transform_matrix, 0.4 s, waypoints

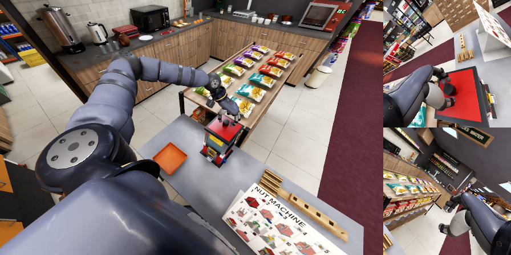R 460 -370 560, 51 24 -82, 75 34 57, 37, tips 15 20 124, 23 73 125, 6 73 126, -10 40 66, -21 39 60. L 542 185 332, -1 1 -100, -38 92 1, 42, tips 15 -18 124, 24 -75 125, 7 -75 125, -10 -40 65, -22 -39 59. Base. Head 40 52. Camera 107 48 824, 47 40 -79, 65 -76 0
right matrix: -0.419 0.750 0.512 0.460 0.908 0.342 0.241 -0.370 0.006 0.566 -0.824 0.560; gripper: 0.037; thumb: 0.015 0.020 0.124; index: 0.023 0.073 0.125; middle: 0.006 0.073 0.126; ring: -0.010 0.040 0.066; little: -0.021 0.039 0.060
left matrix: -0.923 -0.384 -0.006 0.542 -0.384 0.923 0.006 0.185 0.003 0.008 -1.000 0.332; gripper: 0.042; thumb: 0.015 -0.018 0.124; index: 0.024 -0.075 0.125; middle: 0.007 -0.075 0.125; ring: -0.010 -0.040 0.065; little: -0.022 -0.039 0.059
base: 0.000 0.000 0.000
head: 0.702 0.909

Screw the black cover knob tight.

right matrix: -0.419 0.750 0.512 0.460 0.908 0.343 0.241 -0.370 0.005 0.566 -0.824 0.560; thumb: 0.014 0.020 0.124; middle: 0.006 0.072 0.126; ring: -0.010 0.040 0.065; little: -0.021 0.039 0.059
left matrix: -0.635 -0.773 -0.009 0.541 -0.773 0.635 0.005 0.184 0.002 0.010 -1.000 0.331; ring: -0.010 -0.040 0.066; little: -0.021 -0.039 0.059
